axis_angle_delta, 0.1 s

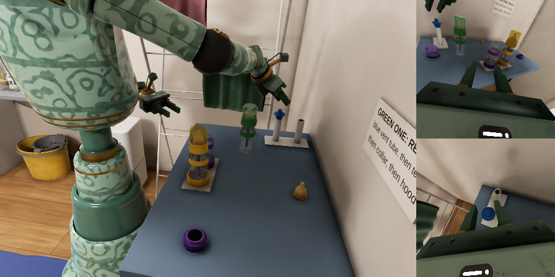R 640 -52 175, 69 8 -72, 12 -99 0, 38. L 260 44 123, 56 -81 -16, -82 -57 0, 40. Base. Camera 158 -845 502, 23 85 -48, 97 -25 2

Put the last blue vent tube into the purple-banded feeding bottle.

right position: 0.0 0.0 -0.4; rotation: 0.28 -0.65 0.70 0.4
left position: 0.0 0.0 0.0
base: 0.0 0.0 0.0
